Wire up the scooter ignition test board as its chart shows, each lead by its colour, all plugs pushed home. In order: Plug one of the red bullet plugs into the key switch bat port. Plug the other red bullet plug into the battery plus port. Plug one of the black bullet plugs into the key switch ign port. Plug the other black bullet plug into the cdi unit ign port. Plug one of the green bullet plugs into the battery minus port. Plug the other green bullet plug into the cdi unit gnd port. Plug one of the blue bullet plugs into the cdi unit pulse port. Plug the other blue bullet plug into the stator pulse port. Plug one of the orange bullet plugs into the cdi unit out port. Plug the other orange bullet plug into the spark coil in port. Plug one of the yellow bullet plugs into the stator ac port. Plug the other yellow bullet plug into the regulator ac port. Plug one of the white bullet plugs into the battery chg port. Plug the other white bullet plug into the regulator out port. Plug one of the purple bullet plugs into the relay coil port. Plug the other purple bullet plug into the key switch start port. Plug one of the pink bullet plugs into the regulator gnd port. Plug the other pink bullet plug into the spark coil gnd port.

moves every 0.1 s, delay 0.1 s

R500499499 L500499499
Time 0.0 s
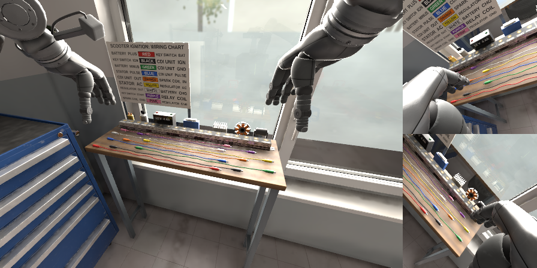C531 R537530319500600500497500600096t515488623i521606624m504606625r487607622l472604602e605514268 L433540344500600500503500400096t515512623i521394624m504394625r487393622l472396602e386534274

Lm500502500
Li498500500m500519499r500511501l500502501
Li496500500m500544485r500542494l502524507
Li495500500m501555462r502563467l506554496
Lm502541456r503551448l507561468
Li498500500m502518469l505539455
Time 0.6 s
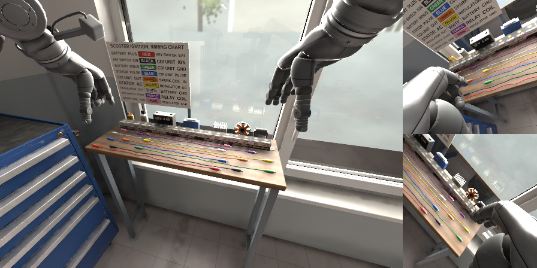C531 R536530319500600500497500600096t515488623i521606624m504606625r487607622l472604602e604514268 L433540344500600500503500400073t515512623i516395624m505452591r489457591l477450598e386534274

Lm501504487l501511465
Lm500501494l500499484
Lm500500496r500499495l500499494
Rm500498500 Lm500500497
Ri498500500m500481499r500489501l500498501
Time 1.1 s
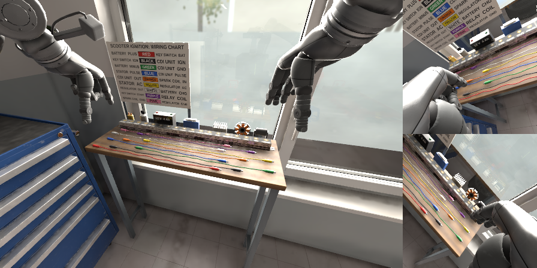C531 R536530319500600500497500600096t515488623i521606624m504606625r487607622l472604602e604514268 L433540344500600500503500400072t515512623i515395624m506456575r490460567l478461560e386534274

Ri496500500m500456485r500458494l502476507
Ri495500500m502445462r502437467l506446496
Rm502459456r503449447l507439468
Ri498500500m502482469r502477457l505461455
Rl501489465
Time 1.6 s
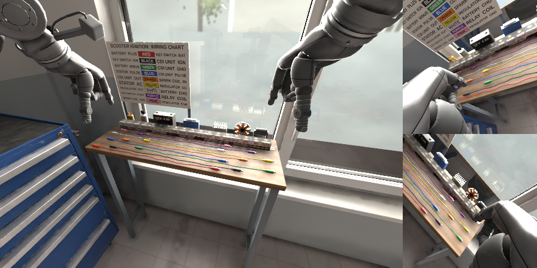C531 R536530319500600500497500600071t515488623i516604624m506544581r490539574l479538577e604514268 L433540344500600500503500400072t515512623i515394624m506456575r490460566l478461560e386534274

Rm500499494r500500496l500500486
Rm500500495r500500498l501500497
R501496498r500500498l501500498e500502504 L501495498
R501488497501500500500r500500498e498501508 L501487497501500500500e505501506
R500479496r500500498l500500498e496496510 L501478496e509499509
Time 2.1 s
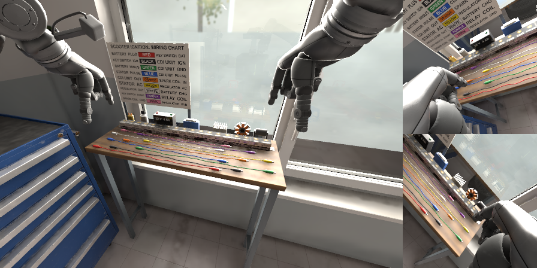C531 R537530319500600500497500600072t515488623i515605624m506543574r490539569l479538562e604516270 L433539344500600500503500400072t515512623i515394624m506456575r490460566l478461560e387535275

R500473496r500500498e494490509 L500472497e512495509
R500470498l500500499e493486508 L500469498e513487507
R501473499l500501499e494485505 L500473499e511486505
R500478500r500501499e496485503 L501479500e509487503
R500479500e496485502 L500479500e509487503
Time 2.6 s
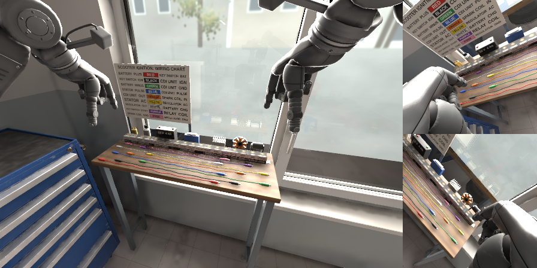C528 R536530326500600500497500600072t515488623i515605624m506543574r490539567l479539560e602523280 L433539350500600501503501400072t515512623i515394624m506456575r490460566l478461560e391544285

R500480500e496486502 L500480500e509487503
R500483500e497488503 L500483500e509490503
R500487501e499489503 L500488501e508493503
R500493501500500500500e499496504 L501494501500500500500e508500505
hold
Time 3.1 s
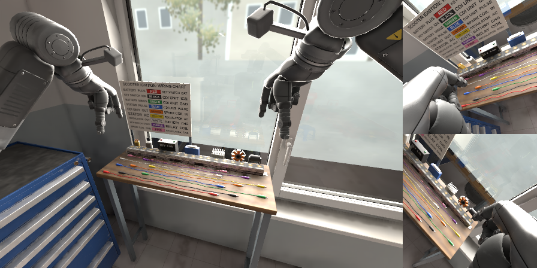C525 R536534332500600500497500600072t515488623i515605624m506543574r490540566l479539560e600529286 L433544357500600500503500400072t515512623i515394624m506456575r490460566l478461560e395551292

hold
R500498499500500500500
L500497498500500500500
hold
B502502500
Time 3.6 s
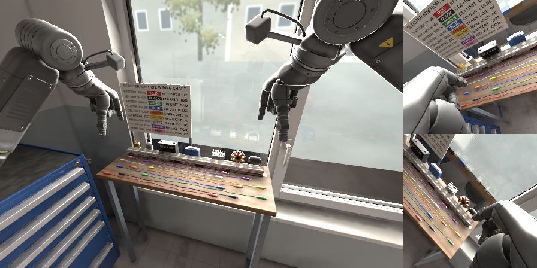C525 R536534332500600500497500600072t515488623i515605624m506543574r490540566l479539560e600529287 L433544357500600500503500400072t515512623i515394624m506456575r490460566l478461560e396552292

B507506502
B515513504
B523520505
B530526506
B536532508
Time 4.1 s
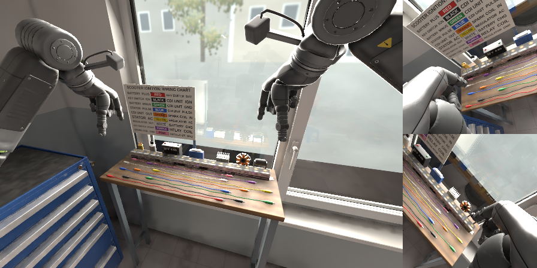C525 R536534333500600500497500600072t515488623i515605624m506543574r490540566l479539560e598529288 L432544357500600500503500400072t515512623i515394624m506456575r490460566l478461560e395552293

B541537510
B545541511
B549543511
B550545511
B552546512
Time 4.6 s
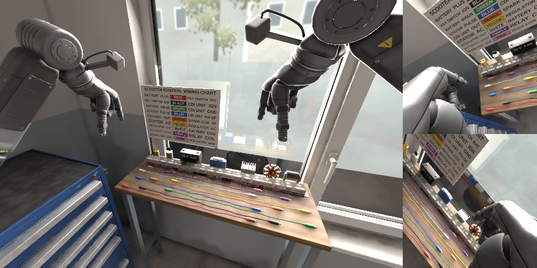C525 R536534332500600500497500600072t515488623i515605624m506543574r490540566l479539560e602529284 L433544357500600500503500400072t515512623i515394624m506456575r490460566l478461560e399552290

B550545512
B549543512
B546541510
B542537509
B536532508
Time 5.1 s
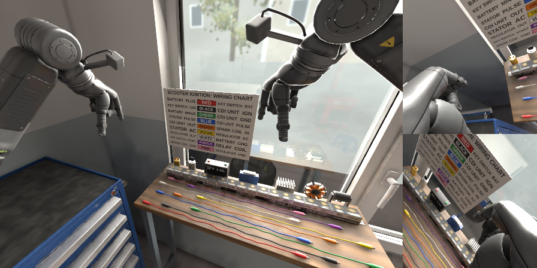C525 R536534332500600500497500600072t515488623i515605624m506543574r490540566l479539560e602529284 L433544357500600500503500400072t515512623i515394624m506456575r490460566l478461560e399552290

B530526507
B523520506
B515514504
B507507502
hold
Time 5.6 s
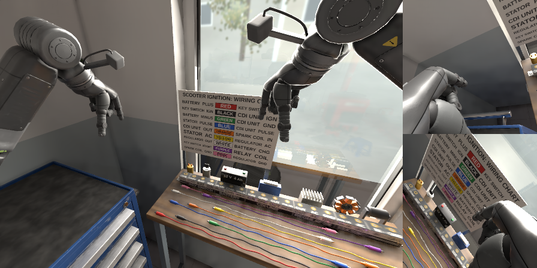C526 R536534331500600500497500600072t515488623i515605624m506543574r490540566l479539560e601529285 L433544356500600500503500400072t515512623i515394624m506456575r490460566l478461560e397551291

hold
hold
hold
hold
hold
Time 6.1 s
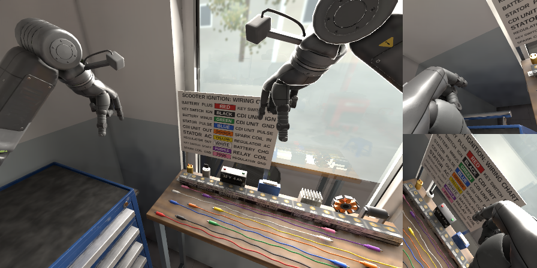C525 R536534332500600500497500600072t515488623i515605624m506543574r490540566l479539560e600529287 L433544357500600500503500400072t515512623i515394624m506456575r490460566l478461560e396552292

hold
hold
hold
hold
R506503497500501499500t500501500i500499500e507499494 Lt500499500i500501500
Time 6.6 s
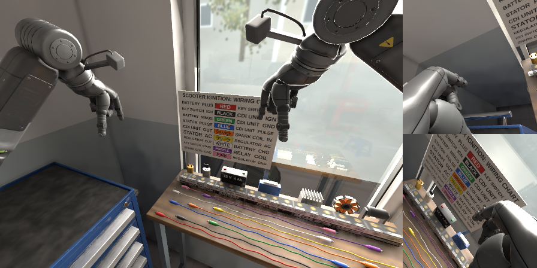C525 R536534332500600500497500600072t515488623i515605624m506543574r490540566l479539560e600529287 L433544357500600500503500400072t515512623i515394624m506456575r490460566l478461560e396552292

R514507494500502499500t500506502i500494502e515496485 Lt500494502i500506502
R527513489500503498500t500512501i500489501e526498475 Lt500488501i500511501
R537519485500505497500t500514500i500485498e531507473 Lt500486500i500515498
R543523483500506497500t500511498i500488496e532515473 Lt500489498i500512496
R545525483500506497500t500509493i500490489 Lt500491493i500510489
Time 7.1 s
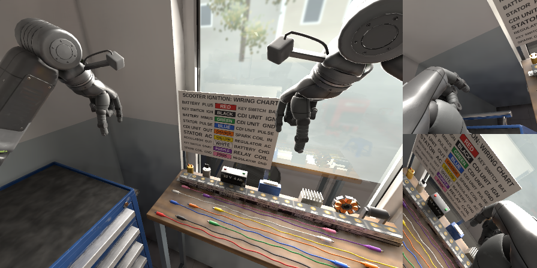C525 R548541328504600500503500600050t515501624i516590624m506543574r490540566l479539560e609529279 L433544357500600500503500400050t515499624i516410624m506456575r490460566l478461560e396552292

R545525483500506496500t500511486i500489484 Lt500489486i500511484
R546526483499506495500t501510485i501489487 Lt501490485i501511487
R546525482499506495500t501509489i501490494 Lt501490489i501510494
R546525482499506496500t501511495i501490499 Lt501488495i501510499
R546525482499507496500t501510498
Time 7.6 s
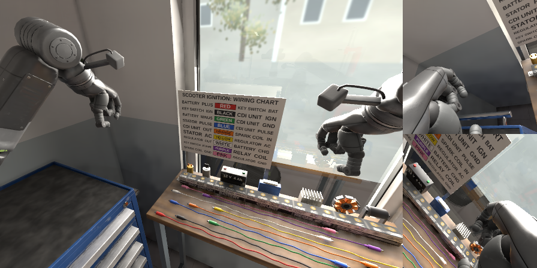C525 R571554320510599499513500599026t517517608i516573608m506543574r490540566l479539560e623541264 L433544357500600500503500400026t517483608i516427608m506456575r490460566l478461560e396551292

R545525482499506496500t501511499i501495500 Lt501490499i501505500
R544525483499506496500t500502500i500498499 Lt500499499i500502499l500500499
R545525483499506496500t499501498i501493497m500500498r500500498l500500498 Lt500499498i501507497m500500498r500500498l500499498
R545525483499506496500t499496500i500498500m500500501r500500499l501500500 Lt499504500i500502500m500500499r500500499l501500500
R545525482499506495500t500502500i500499501m500500501 Lt500498501i500501501m500500501
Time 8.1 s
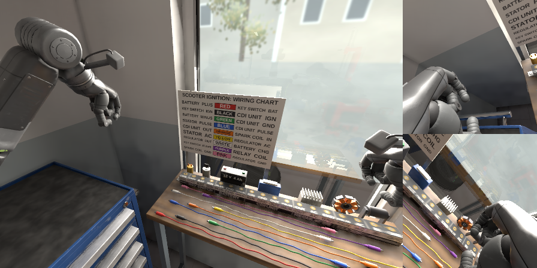C525 R594567312516599496523500597013t517526606i518564606m506543573r490540565l478539559e632554245 L433544357500600500503500400012t517474605i518436606m506457573r490460565l478461559e396551293

R545525482499506495500t501503501r500500501l500500501 Lt500499501i500500501m500500501r500500501l500500501
R544525483499506496500t501506498i501494497m500500499r500500499l500500499 Lt501492498i501508497m500500498r500500499l500500498
R543524484499506496500t501501500i500499500m500501500r500500501l499500500 Lt501498500i499500500m500499500r500500501l500499500
R539521485499506496500t500501500i500501500l501500500 Lt500497499i500502499r499500500l501500500
R530517488499505497500m500500501r500500501l500500501 Lt500501501i499496502m500500502r500500501l500500501
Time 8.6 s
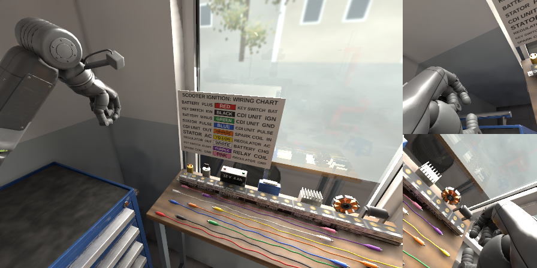C525 R617580303522597492534500594009t518529606i518562607m506543573r490540566l478539559e634563223 L433544357500600500503500400007t518470606i518438607m506456573r490460566l479461559e396551293

R520511492
R510505496500501499500
Li500499500
hold
hold
hold
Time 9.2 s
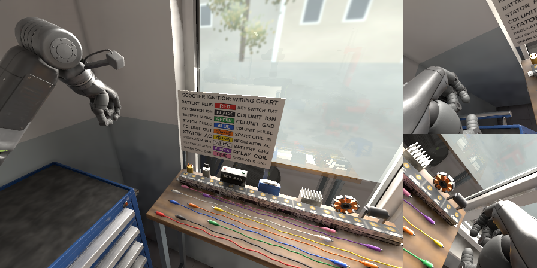C525 R625585300524597490537500593009t517530606i518565607m506543574r490540566l478539560e633566215 L433544357500600500503500400009t517470606i518436608m506457575r490460566l479461560e396551293

R498498499
R497497499 L498499499
hold
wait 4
R500500499500501500500
hold
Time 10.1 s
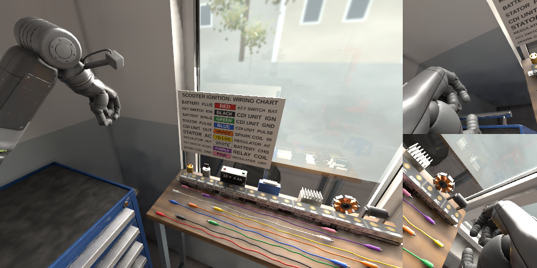C525 R624584300524597490537500593009t517530606i518565607m506543574r490540566l478539560e633565215 L433544357500600500503500400009t517470606i518436608m506457575r490460566l479461560e396551293

R501501498500501501500
R501502497e499494492 Le500501500
R502503496500501501500e498489488
R501502496501501501500e497485488
R501501497501501501500e497484489
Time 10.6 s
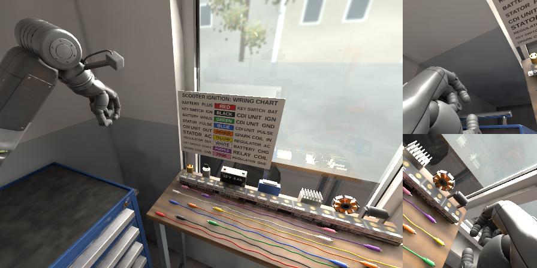C525 R625586299522597490539501592009t517530606i518565607m506543574r490540566l478539560e633563211 L433544357500600500503500400009t517470606i518436608m506457575r490460566l479461560e396552293

R502500497e497484489
R501498498500501500500e497480491
Re497479492
R499497500e496476495
R498496501500500499500e496477496
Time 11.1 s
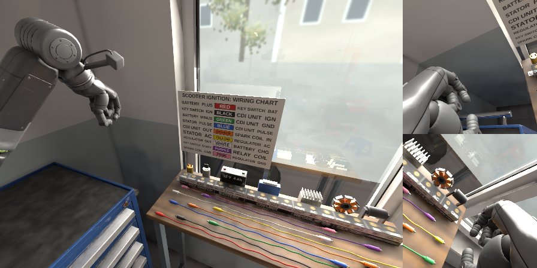C525 R626586298521597490540501592009t517530606i518565607m506543574r490540566l478539560e631552207 L433544357500600500503500400009t517470606i518436608m506457575r490460566l479461560e396552293

R497496502e496477499
R496496503500499499500e496479500
R496497503500498499500e496481500
R496497503500498499500e497485501
R496497503e498489501
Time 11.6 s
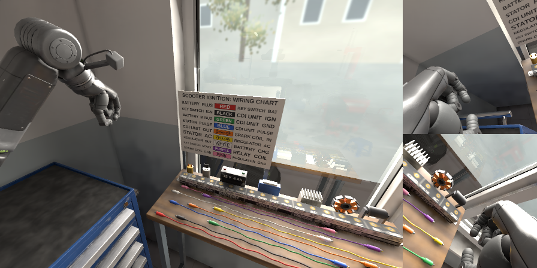C525 R625585299523597490539500592009t517530606i518565607m506543574r490540566l478539560e629544207 L433544357500600500503500400009t517470606i518436608m506457575r490460566l479461560e396552293

R496498502500499499500e498491502
R497499501e498493501
Re499497500
hold
hold
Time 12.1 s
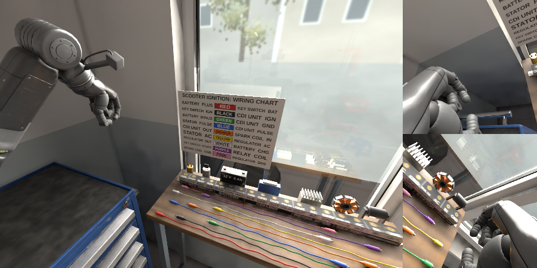C525 R624585300524597490537500593009t517530606i518565607m506543574r490540566l478539560e629540207 L432544357500600500503500400009t517470606i518436608m506457575r490460566l479461560e396552293

hold
L499499500
L500499501501500500500
L501497503503500500500
L503496506505500500500e499497499
L505495508506500499500e498495498
L507493510508500499500e498494498
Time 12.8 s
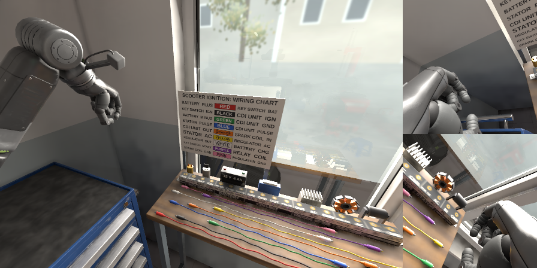C525 R624585300524597490537500593009t517530606i518565607m506543574r490540566l478539560e629540207 L433543359500600504503504400009t517470606i518436608m506457575r490460566l479461560e396552293

R499499500 L510492512510500499500e498495498
L512490513512500499500e497495497
L514489514513501499500e496493496
L516487515514502498500e498492497
L519487515515503498500e496492496
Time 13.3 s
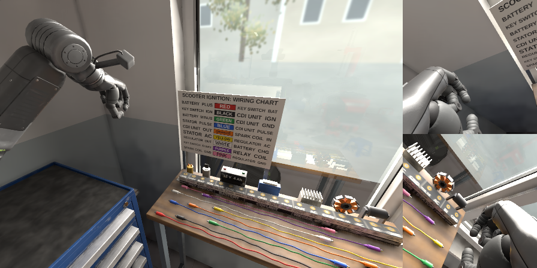C525 R624584300524597490537500593009t517530606i518565607m506543574r490540566l478539560e629540207 L439539365501598521503521402009t517470606i518436608m506457575r490460566l479461560e395548291

L522485514517504497500e497491496
L524487514517505497500e496493495
L527485512517507497500e497490495
L529486510517509496500e495492494
L530487507518511496500e494492493
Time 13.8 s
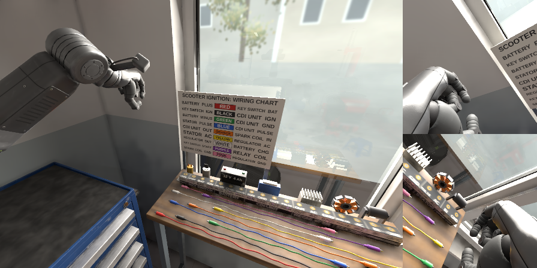C525 R624585300524597490537500593009t517530606i518565607m506543574r490540566l478539560e629540207 L451532374508588546497546411009t517470606i518436608m506457575r490460566l479461560e394544290

L529487505519513498500e494492493
L525489505520514501500e493496493
L519486505523515506500e493499494
L512486506528515513500e491504494
L505485505533514521500e489510494
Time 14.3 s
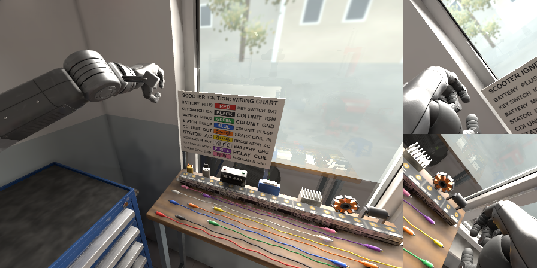C525 R624585300524597490537500593009t517530606i518565607m506543574r490540566l478539560e629540207 L466525378520569570479572434009t517470606i518436608m506457575r490460566l479461560e391540287

L502487503538513528500e489514495
L501493499539512533500
L503499495540511536500
L504506492539510539500
L505513492539508541500
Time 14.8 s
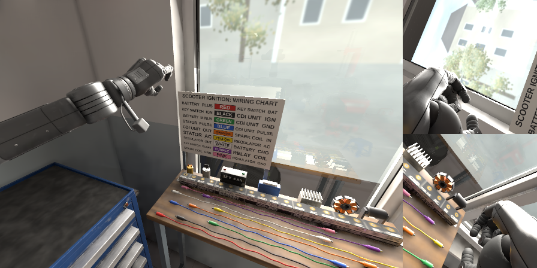C525 R624585301524597490537500593009t517530606i518565607m506543574r490540566l478539560e629540208 L469519379516518597427568499009t517470606i518436608m506457575r490460566l479461560e385549284

L506518494540505543500
L508522495542503545500
L514523494544503547500
L524526488547504550500
L535529479550508552500e508505508
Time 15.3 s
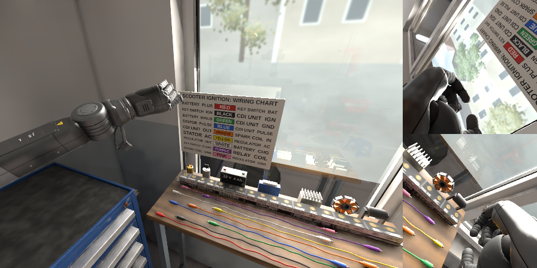C525 R624585301524597490537500593009t517530606i518565607m506543574r490540566l478539560e629540208 L473525376528469591404494527009t517470606i518436608m506457575r490460566l479461560e384555284

L543531470551512552500
L545534465551516550500
L543537461550520548500
L538541460550522546500
L530543462547524543500
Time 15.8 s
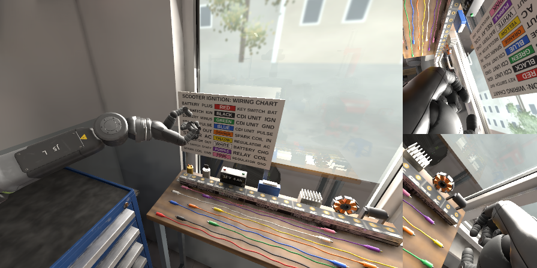C525 R624585301524597490537500593009t517530606i518565607m506543574r490540566l478539560e629540208 L498544357586460531461409490009t517470606i518436608m506457575r490460566l479461560e390555289

L522545466545525541500
L514546470543526540500
L507545474541527538500
L501542479538527537500
L495539484535527535500
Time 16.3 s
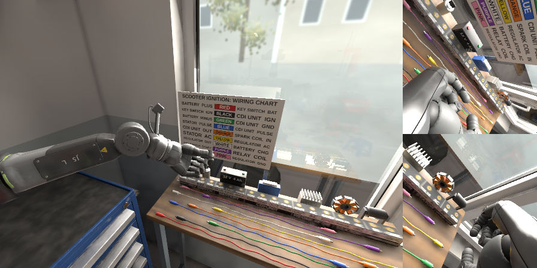C525 R624585301524597490537500593009t517530606i518565607m506543574r490540566l478539560e629540208 L507567340597516482501425434009t517470606i518436608m506457575r490460566l479461560e394551291

L491535489532526534500e510490505
L487531493529524532500e510494505
L486526497526523530500e508494504
L485520500524521527500e508493503
L484517501521519526500e508493504
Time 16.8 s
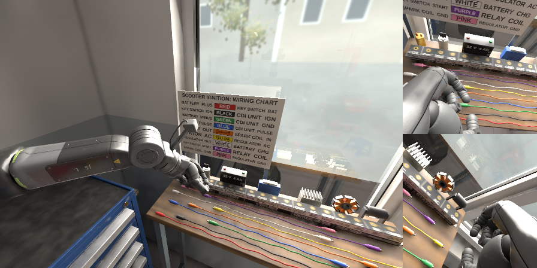C525 R624585300524597490537500593009t517530606i518565607m506543574r490540566l478539560e628540207 L501586335558577473495470405009t517470606i518436608m506457575r490460566l479461560e398547294

L485513502518517524500e507495504
L486510504516515521500e508494503
L487507504514513518500e506495502
L489504503511511516500e505496502
L490503503509509513500
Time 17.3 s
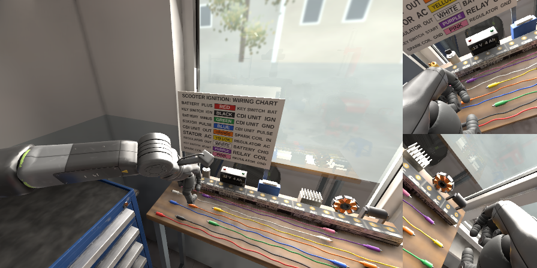C525 R624585301524597490537500593009t517530606i518565607m506543574r490540566l478539560e628540208 L493594337517598490473495404009t517470606i518436608m506457575r490460566l479461560e401544295

L492502503507507510500
L494501502505505507500
hold
L498500501501501502500
hold
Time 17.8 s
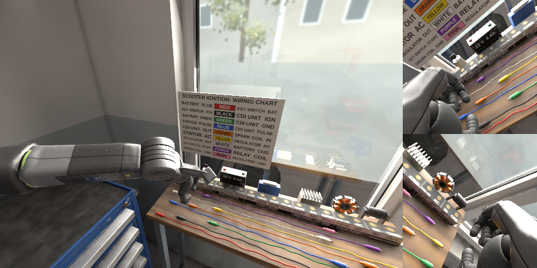C525 R624585301524597490537500593009t517530606i518565607m506543574r490540566l478539560e628540208 L489595339501600500463500407009t517470606i518436608m506457575r490460566l479461560e402542295

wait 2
L499499499
R498501500500500501500
R497504500500501502500e502507501
R495509501500501503500e503511504
R493513502500501504500e505516504
